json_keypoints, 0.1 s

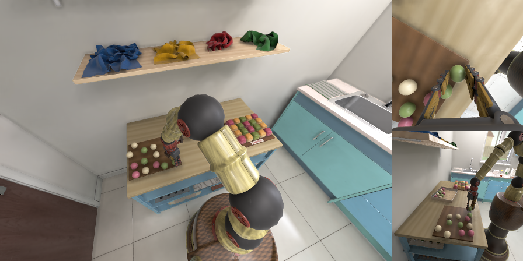R 484 190 910, -1 0 -100, -83 -55 1, 42. Base. Camera 51 172 1742, 61 -19 -77, -29 -96 0
{"arm": {"points": [485.2, 189.6, 1029.8, 510.1, 207.0, 909.6, 458.2, 172.5, 910.0]}, "base": [0.0, 0.0, 0.000]}

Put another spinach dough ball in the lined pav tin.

{"arm": {"points": [493.4, 181.0, 1058.3, 518.1, 198.3, 938.1, 466.4, 164.0, 938.5]}}
